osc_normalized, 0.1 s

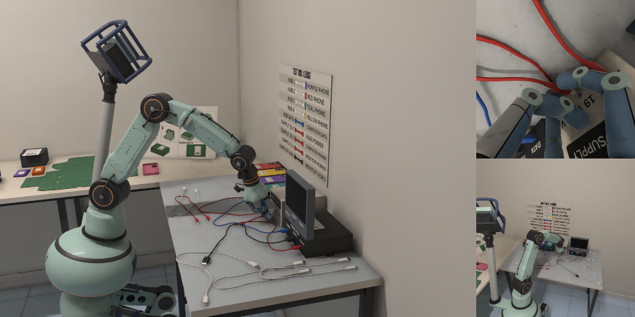R 521 -185 19, 31 3 -95, 95 8 31, 19, tips 0 28 102, 12 3 134, -12 2 134. Base. Camera 89 -1595 710, 22 93 -30, 97 -24 -2

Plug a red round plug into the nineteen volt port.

[0.019, -0.001, 0.001, 0.000, 0.000, 0.000, 0.94, 0.000, 0.001, 0.009, 0.000, 0.000, 0.000, 0.000, 0.000, 0.000, 0.000, 0.000, 0.000]
